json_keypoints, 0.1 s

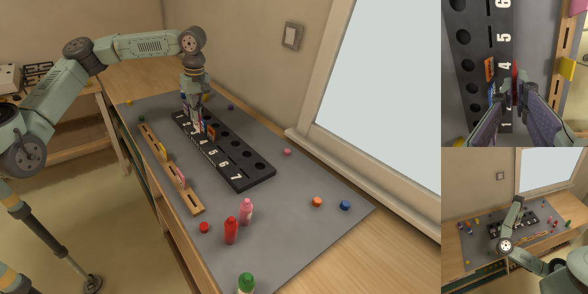R 742 11 183, -1 0 -100, -100 0 1, 5. Base. Camera 431 -614 606, 43 64 -64, 84 -54 2
{"arm": {"points": [742.9, 11.2, 303.5, 754.4, 10.8, 183.4, 729.5, 10.8, 183.6]}, "base": [0.0, 0.0, 0.000]}

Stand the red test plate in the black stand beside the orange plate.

{"arm": {"points": [777.4, -28.5, 306.9, 787.7, -28.7, 186.9, 767.6, -28.8, 186.9]}}
